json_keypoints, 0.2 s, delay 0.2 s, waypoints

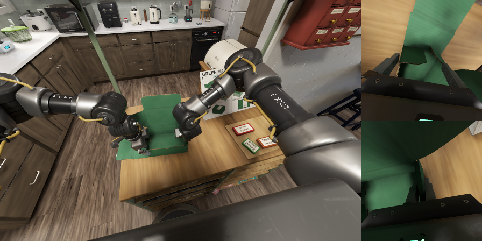R 526 -110 880, 51 -1 -86, -3 -100 0, 16. L 488 94 918, 22 -16 -96, 97 10 21, 110. Base. Head -11 49. Camera 149 -15 1450, 64 -13 -76, -20 -98 0
{"right": {"points": [464.9, -108.8, 983.2, 526.2, -92.4, 879.8, 525.1, -128.1, 879.6]}, "left": {"points": [461.2, 113.3, 1033.4, 551.2, 100.3, 931.6, 424.8, 87.1, 904.5]}, "base": [0.0, 0.0, 0.000], "head": [-0.199, 0.849]}

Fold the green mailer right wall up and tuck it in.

{"right": {"points": [463.5, -109.6, 986.6, 526.5, -97.9, 884.3, 525.7, -124.0, 884.2]}, "left": {"points": [461.4, 112.5, 1031.8, 550.7, 99.7, 929.5, 424.4, 86.5, 903.1]}, "head": [-0.198, 0.849]}
